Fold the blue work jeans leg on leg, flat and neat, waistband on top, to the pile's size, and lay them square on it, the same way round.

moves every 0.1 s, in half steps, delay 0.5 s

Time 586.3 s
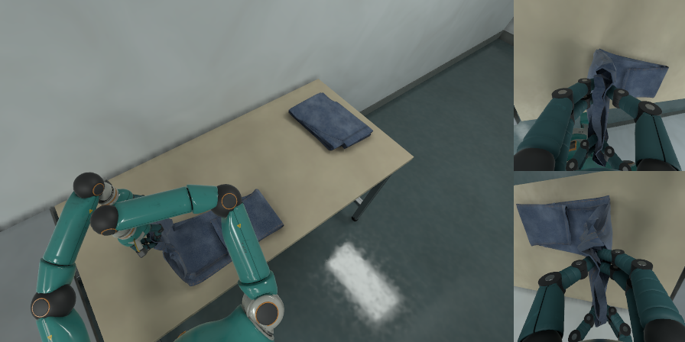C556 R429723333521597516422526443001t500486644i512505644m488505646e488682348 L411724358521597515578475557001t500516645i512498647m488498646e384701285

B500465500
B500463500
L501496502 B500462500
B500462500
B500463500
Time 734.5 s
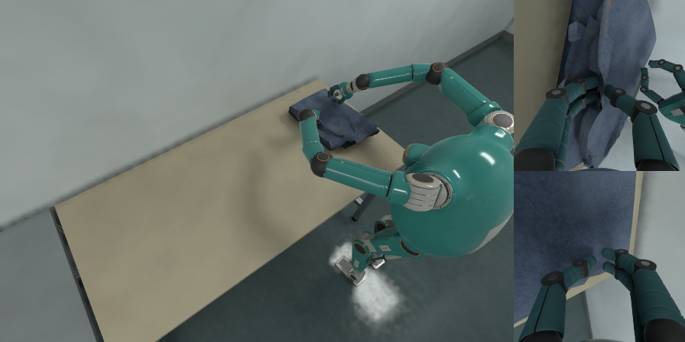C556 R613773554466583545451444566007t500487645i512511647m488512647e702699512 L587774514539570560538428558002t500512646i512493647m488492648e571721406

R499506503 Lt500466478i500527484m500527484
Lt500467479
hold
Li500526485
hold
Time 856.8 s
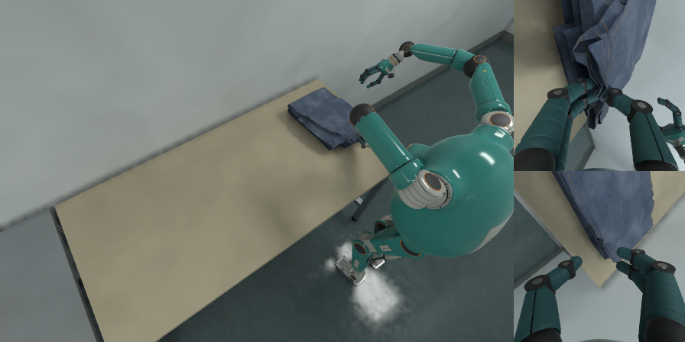C556 R653752559440579488423438484050t500466646i512533647m488533647e745693518 L640775493469552580481414548000t500509646i512492647m488493647e605693441

L495458506e496456487
L495458506
L494458506
L494460508498500501500
L493456511
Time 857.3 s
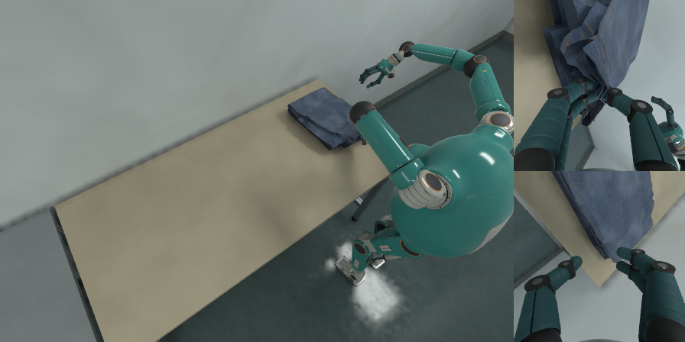C556 R653752559440579488423438484050t500466646i512533647m488533647e745693518 L639768493469552579481415548000t500509646i512492647m488493647e604686439

L492458509e495462483
L490458509e495462483
L491460511497500499500e494466481
L491464511e492472481
L493466511e495476485
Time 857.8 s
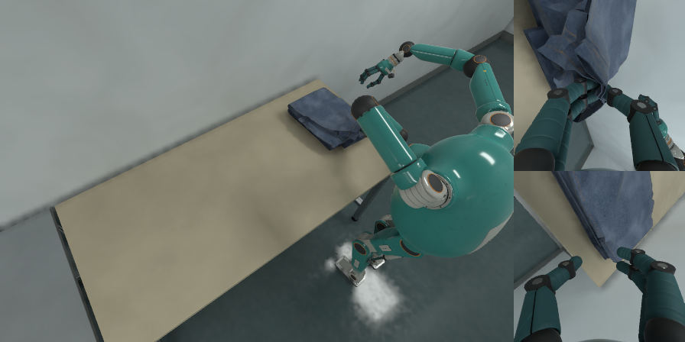C556 R653752559440579487423438484050t500466646i512533647m488533647e744693518 L638757495469553579480415550000t500509646i512492647m488493647e601676435

L494478506e499486490
L495484506
L499492503
hold
hold
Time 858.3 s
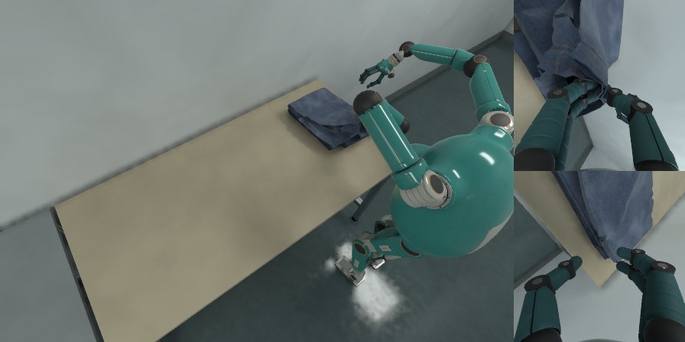C556 R653752559440579488423438484050t500466646i512533647m488533647e745693518 L635746498469555578480416551000t500509646i512492647m488493647e599667430

L500498500
hold
hold
hold
hold
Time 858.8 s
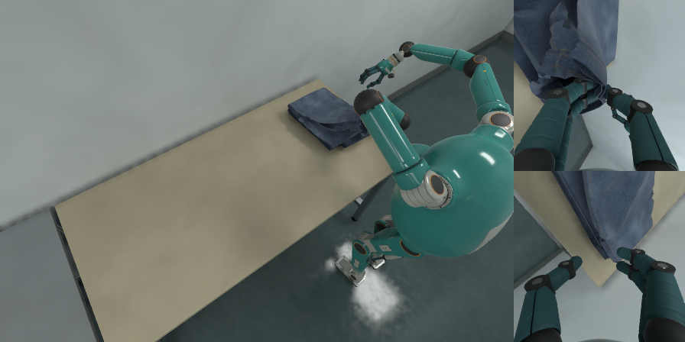C556 R653752559440579487423438484050t500466646i512533647m488533647e745693518 L635744499469555578480416551000t500509646i512492647m488493647e599666429

hold
L498492501
L497484503
L494478508
L491472511
L488464514503502501500
L484456517e495474478
L481452520e497470476
L480450523e495474476
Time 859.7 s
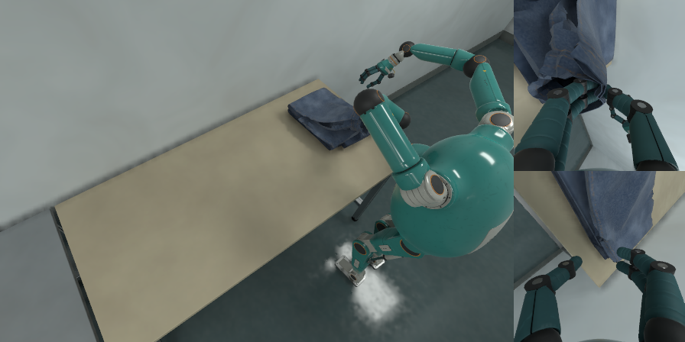C556 R653752559440579488423438484050t500466646i512533647m488533647e745693518 L633740500469555578480416551000t500509646i512492647m488493647e598664428

L480452525503502501500e493478477
L477450526e493482479
L475450529505502503500e494484481
L475456529505502503500e495488485
L474454531507502502500e498488486
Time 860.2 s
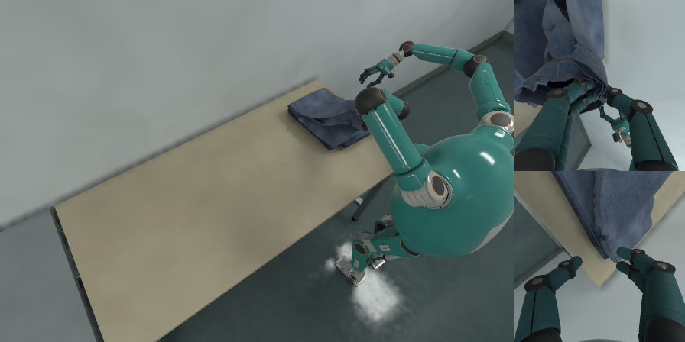C556 R653752559440579488423438484050t500466646i512533647m488533647e744693518 L629729505470554579480416550000t500509646i512492647m488493647e597658422

L473454534507502502500
L473460534505502503500
L473460534505500503500
L471462534507500502500
L469462537508502504500
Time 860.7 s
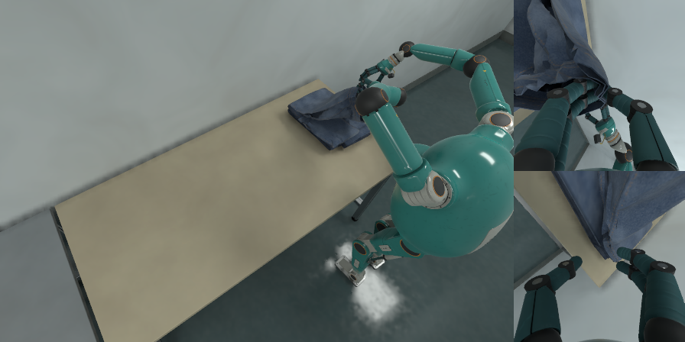C556 R653751559439579488423438484050t500466646i512533647m488533647e745692518 L622715514471549582483413546000t500509646i512492647m488493647e595654417

L468466539508502504500e501502504
L468468539507502502500e504502507
L468470539507502502500e500506506
L466468540509502503500e500508508
L467474542509500503500e502512512
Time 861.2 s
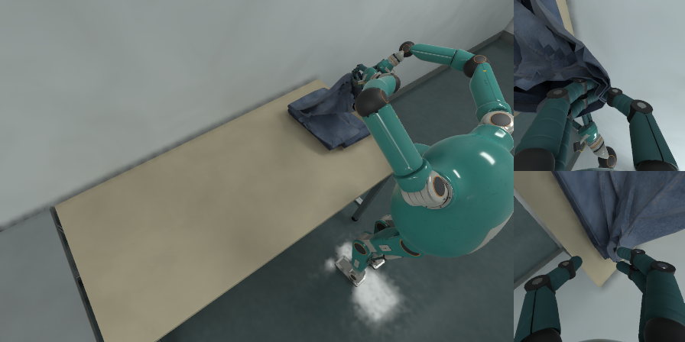C556 R653752559440579488423438484050t500466646i512533647m488533647e744693518 L614705524470544585485410542000t500509646i512492647m488493647e594654416

L467470542508500504500e505512515
L467472542507502502500e505512515
L466472544507502502500e505514515
L463480543507502502500e507518521
L466486544508502504500e507522523
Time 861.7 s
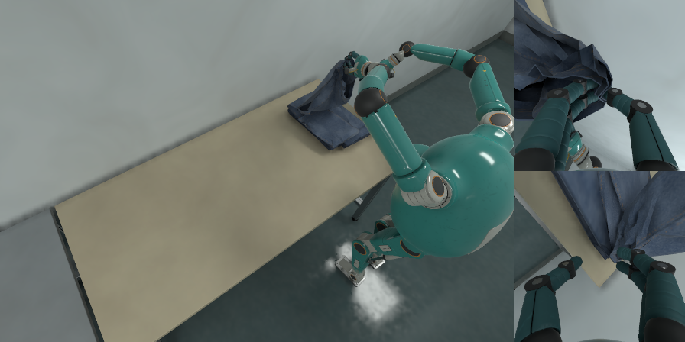C556 R653751559439579488423438484050t500466646i512533647m488533647e745693518 L606698535470538588488408536000t500509646i512492647m488493647e594656418

L464490545508502504500e508526525
L464498545507500502500e509532529
L462496545507500502500e513532529
L464500545507502502500e516534533
L465500542
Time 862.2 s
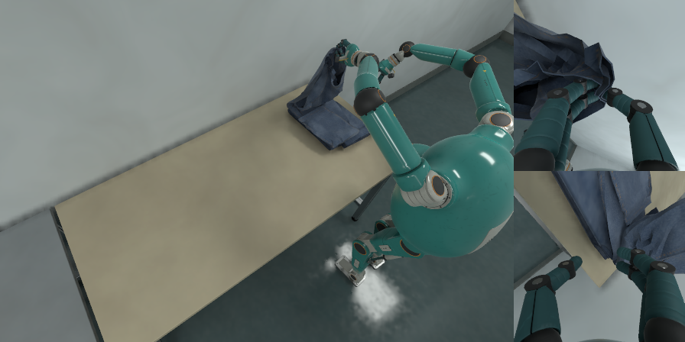C556 R653751559440579488423438484050t500466646i512533647m488533647e745693518 L596691547471532590490405531000t500509646i512492647m488494647e596660423

L468500539505500503500
L475496533505500503500
L479500527504500501500
L484498522504500501500
L486498517
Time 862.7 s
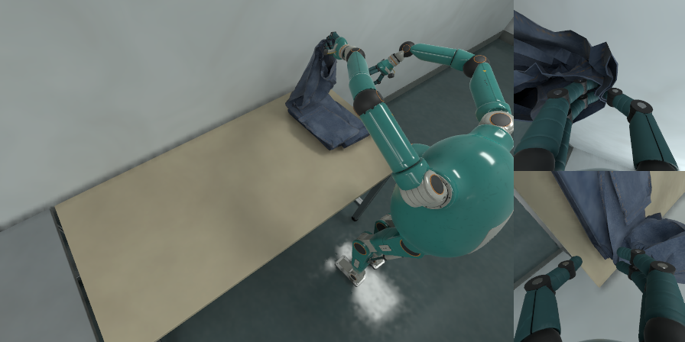C556 R653752559440579488423438484050t500466646i512533647m488533647e745693518 L586691560472527592492404526000t500509646i512492647m488494647e601669431

L492496509503500501500
hold
hold
hold
hold
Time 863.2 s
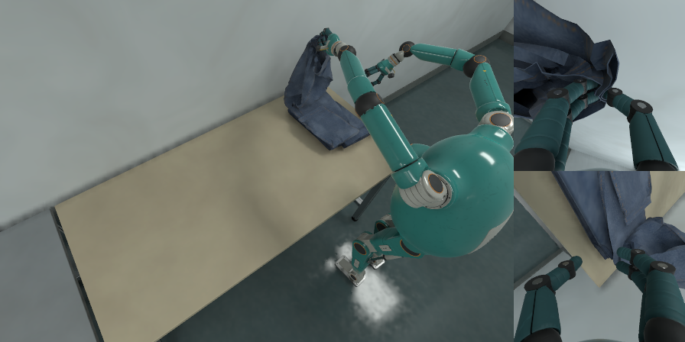C556 R653752559440579488423438484050t500466646i512533647m488533647e745693518 L581691566472525593492403524000t500509646i512492647m488494647e606678438

hold
L500496500
hold
hold
hold
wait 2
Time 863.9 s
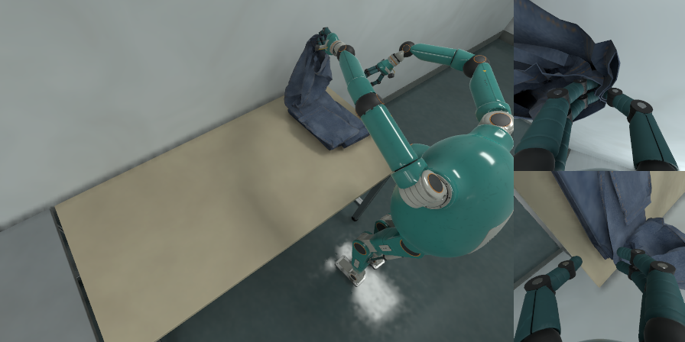C556 R653752559440579488423438484050t500466646i512533647m488533647e745693518 L581691567472524593493403523000t500509646i512492647m488494647e606678438

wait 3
R492502496500498500500
R484506490500496500500
R476510482500494500500
R470512478501494502500e480502502
R460516473499490503500e471506503
R453518469499488503500e465514502
R452524467499488503500e465518502
R453516469499490504500
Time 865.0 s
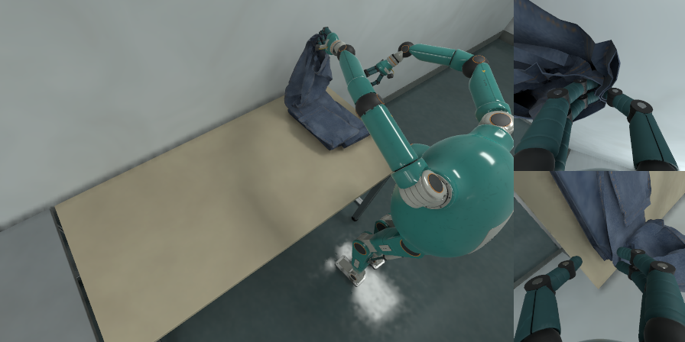C556 R650753558440579486423438483050t500466646i512533647m488533647e742694518 L581691567472524593493403523000t500509646i512492647m488494647e606678438

R454520466499490503500
R452520467501490502500
R450518467501492502500
R451518465499492503500
R452518467499492503500e458514494
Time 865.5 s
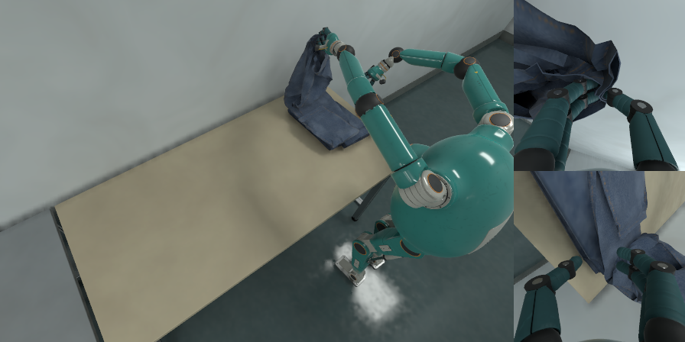C556 R639757550440577480427436476050t500466646i512533647m488533647e733697519 L581690567472524593493403523000t500509646i512492647m488494647e606678438

R453520469499492503500e458514492
R458516471499494503500e464514492
R465516473499496503500e470514492
R474508483501496502500
R481508487
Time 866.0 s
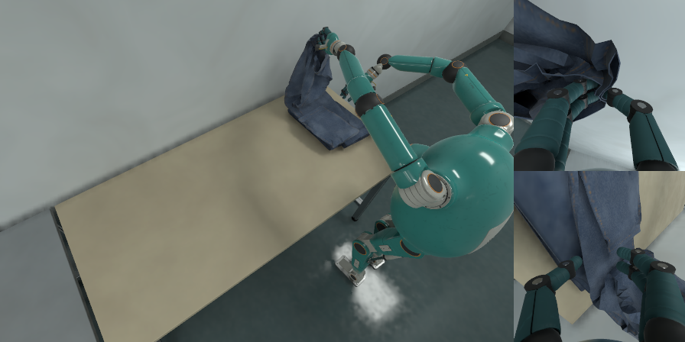C556 R624763539440576473431435470050t500466646i512533647m488533647e723702518 L581691567472524593493403523000t500509646i512492647m488494647e606678438

hold
hold
hold
hold
hold
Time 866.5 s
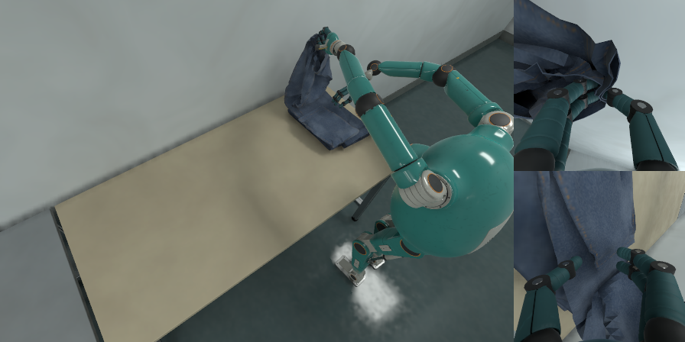C556 R615766534440575470433433467050t500466646i512533647m488533647e715705516 L581691566472524593493403523000t500509646i512492647m488494647e606678438

hold
hold
hold
hold
hold
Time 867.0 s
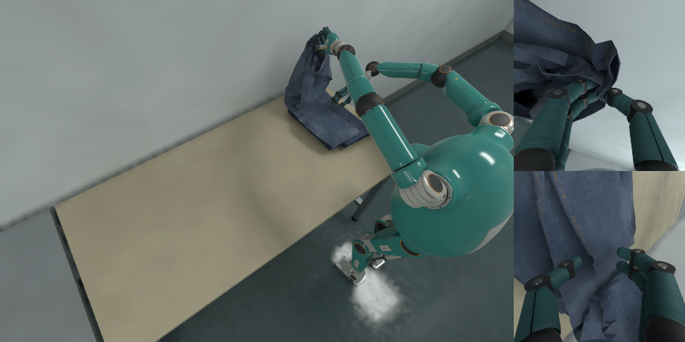C556 R615767533440575470433433467050t500466646i512533647m488533647e715705516 L581691567472524593493403523000t500509646i512492647m488494647e606678438

R497500497501498497500t500497500i500503500m500503500
R494500494504498492500
R490500488508498485500
R487502485511496480500
R486504483513496475500
R486506483514496472500
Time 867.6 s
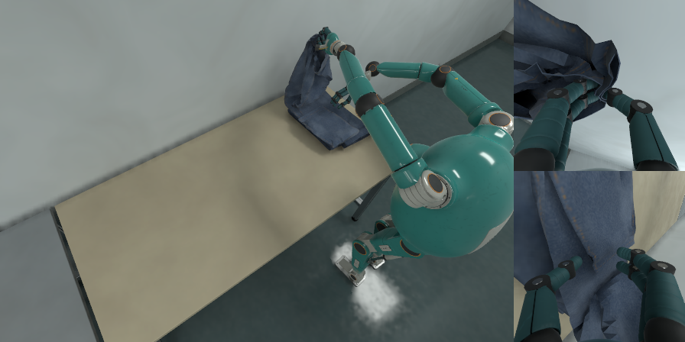C556 R615767533442576470433435466052t500465646i512534647m488534647e714705516 L581691567472524593493403523000t500509646i512492647m488494647e606678438

R487504485513496475500
R490506488514496477500
R493510490511496480500
R493512492508498485500
R496514493507498489500
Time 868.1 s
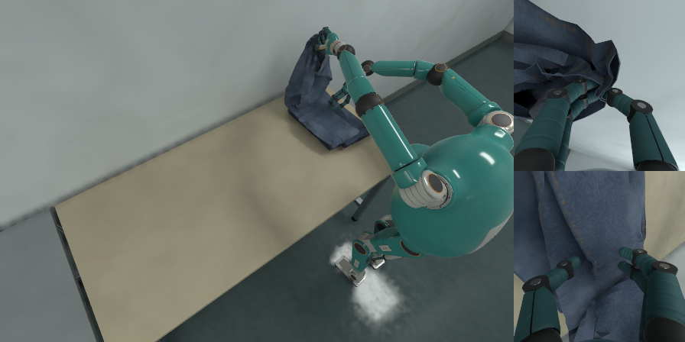C556 R612768530460589478422454457055t500463646i512535647m488536647e703699512 L581691567472524593493403523000t500509646i512492647m488494647e606678438

R496516493505498490500
R496518495505500490500 L500498500
R496516495506500492500
R499512496505498494500
R501510497503498495500
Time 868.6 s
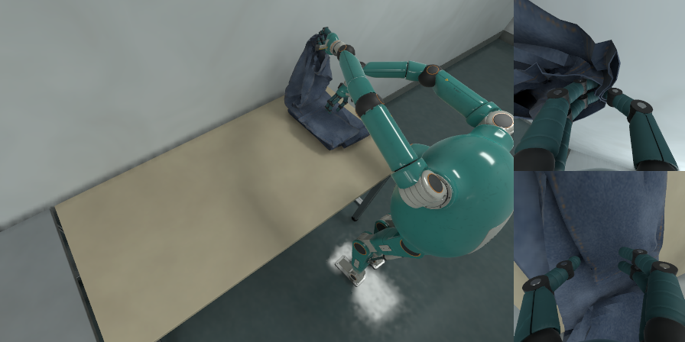C556 R610771528475596485417471452055t500463646i512536647m488536647e693698507 L581691567472524593493403523000t500509646i512492647m488494647e606678438

hold
hold
hold
hold
hold
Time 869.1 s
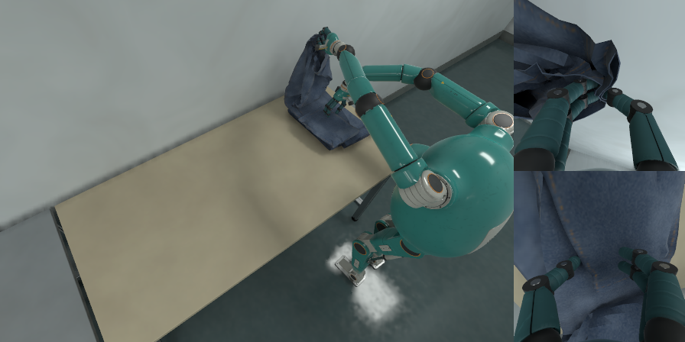C556 R610775527481597488416477450055t500463646i512536647m488536647e688700504 L581691567472524593493403523000t500509646i512492647m488494647e606678438

hold
R498498501
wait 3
R499502498t500505500i500496500m500496500
R499506498i500495500m500495500
R499506498t500505500i500495500m500495500
R497502499t500506500i500495500m500495500
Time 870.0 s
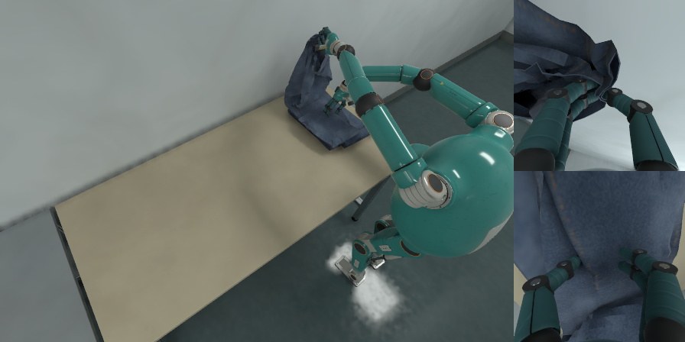C556 R610774527481597488416478450055t500463646i512536647m488536647e688700504 L581691567472524593493403523000t500509646i512492647m488494647e606678438

R497500499t500506500i500495500m500495500
Rt500506500i500495500m500495500
R499502498t500506500i500495500m500495500
R497502499t500506500i500495500m500495500
R497502499t500506500i500495500m500495500
R497500499t500506500i500495500m500495500
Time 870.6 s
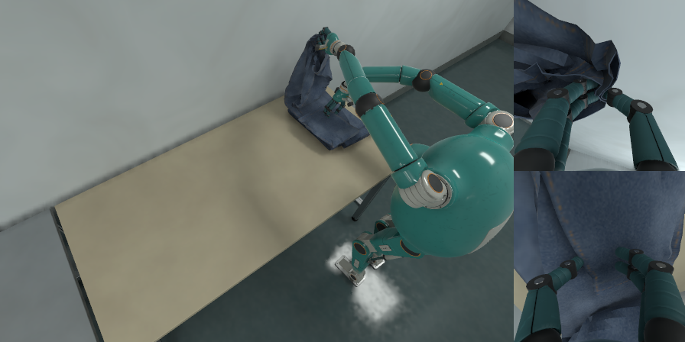C556 R609775527481597488416478450041t500471646i512529647m488529647e687701503 L581691567472524593493403523000t500509646i512492647m488494647e606678438

R497502497t500506500i500495500m500495500
Rt500506500i500495500m500495500
Rt500506500i500495500m500495500
R497502499t500506500i500495500m500495500
R497502497t500506500i500495500m500495500
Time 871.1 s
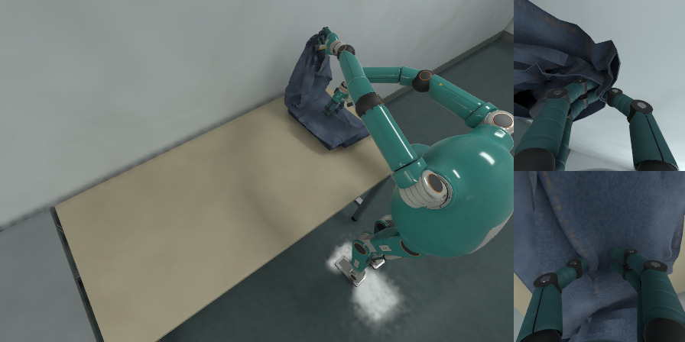C556 R609776526481597488416478450026t500479646i512522647m488522647e687701503 L581691567472524593493403523000t500509646i512492647m488494647e606678438

Rt500506499i500495500m500495500
R497500499t500507499i500495500m500495500
R497502499t500506500i500494500m500495500
Rt500505500i500494500m500494500
Rt500505500i500494500m500494500
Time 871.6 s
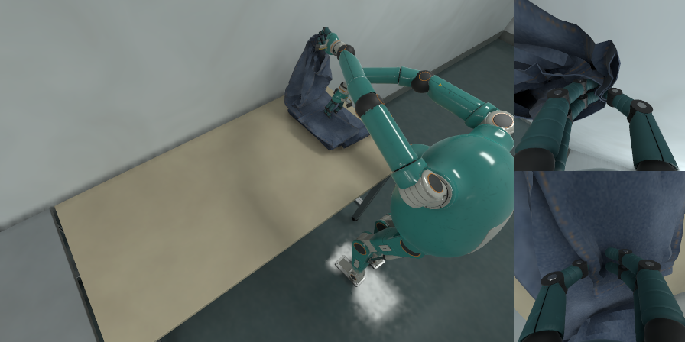C556 R608777526481597488416478450009t500488646i512515647m488515647e686702503 L581691567472524593493403523000t500509646i512492647m488494647e606678438

Rt500506499i500493499m500493499
Rt500502499i500492499m500492499
Ri500495498m500491498
Rt500515493i500487494m500488495
Rt500527485i500479489m500480489
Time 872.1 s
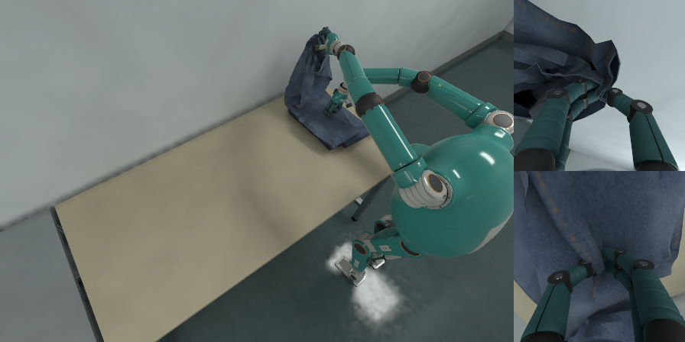C556 R608777525481597489416478450000t500493647i512510648m488510648e686702502 L581691567472524593493403523000t500509646i512492647m488494647e606678438

Rt500535477i500472484m500474484
hold
Ri500473485
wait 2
R502498499e499490498
R503494501
R503490503
R505492503
R506492505
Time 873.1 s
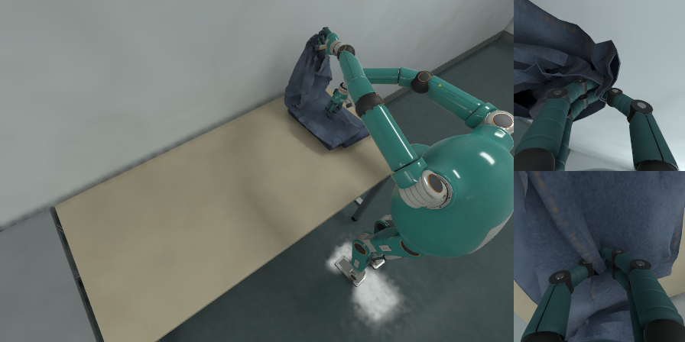C556 R608777525481597488416478450000t500494646i512508648m488509648e686702502 L581691567472524593493403523000t500509646i512492647m488494647e606678438

R508494506
R511496507
R511496509
R513498509
R515498508
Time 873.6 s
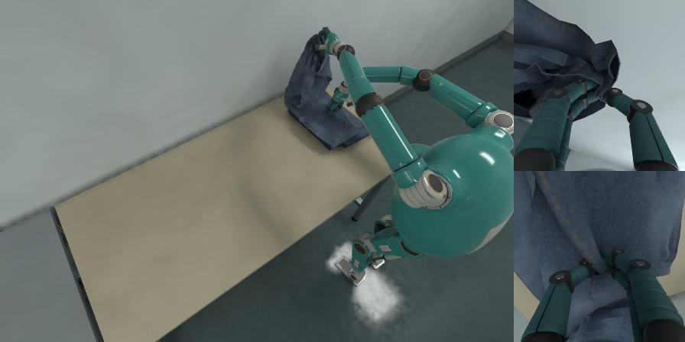C556 R609775526481597488416478450000t500495646i512508648m488508647e687700503 L581691567472524593493403523000t500509646i512492647m488494647e606678438

R513498507
R508500506
hold
R503500501
hold
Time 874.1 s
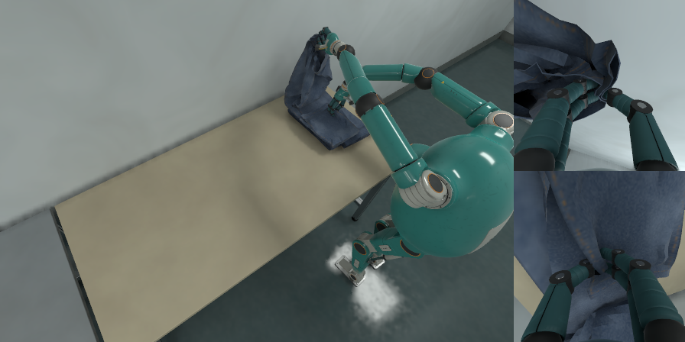C556 R613774529481597488416478450000t500495646i512508648m488508647e690699505 L581691567472524593493403523000t500509646i512492647m488494647e606678438

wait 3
R503500501
R505500503
R508500506
R511500507
R511500507
R510500505
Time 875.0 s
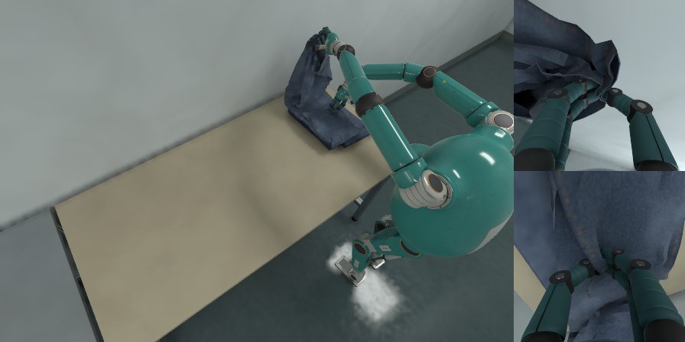C556 R613774529481597488416478450000t500495646i512508648m488508647e691698506 L581691567472524593493403523000t500509646i512492647m488494647e606678438

R508500504
R506498505
R505498503
hold
hold
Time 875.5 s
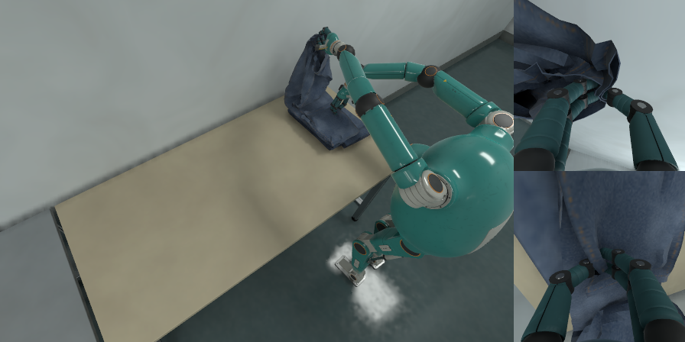C556 R616774531481597488416478450000t500495646i512508648m488508647e693698507 L581691567472524593493403523000t500509646i512492647m488494647e606678438

R500500500
hold
R500498500497500505500
R503496501495502510500
R503494501489502518500
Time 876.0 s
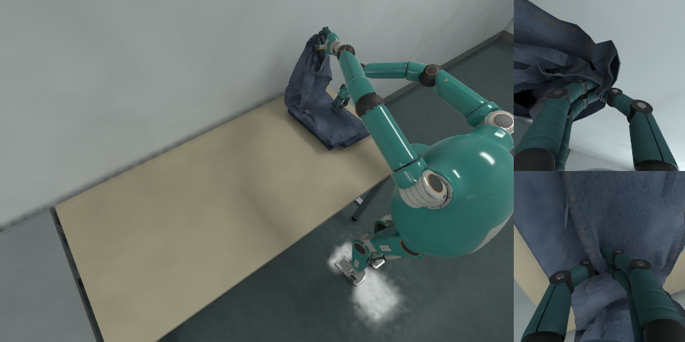C556 R617774531481597488416478450000t500495646i512508648m488508647e694698508 L581691567472524593493403523000t500509646i512492647m488494647e606678438

R503492501487502525500
R503492503486502528500e549510524
R503490503484502528500e546514521
R503492501484502528500
R503492501486502528500
R503492503486502528500t500531479
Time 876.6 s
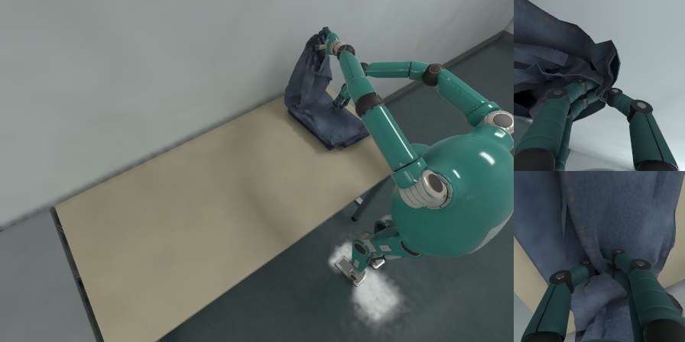C556 R617773531469593482419464453000t500495646i512508648m488508647e701699511 L581691567472524593493403523000t500509646i512492647m488494647e606678438

R503494501485502526500
R503496501488502521500
R501496502492500515500
hold
R502500499499500503500
